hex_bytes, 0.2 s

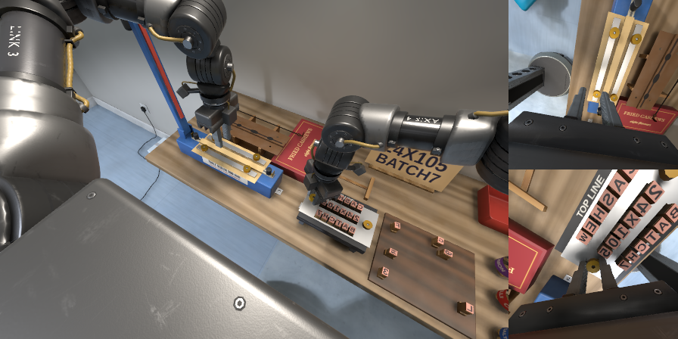R 179 547 311, 0 100 0, 28 0 -96, 22. L -88 415 422, 0 100 0, 53 0 85, 27. Base. Camera 623, 0 80 60, 100 0 0

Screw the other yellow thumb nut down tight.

8057F78017FB7FCDBCFFF800800800800800800C09800800800
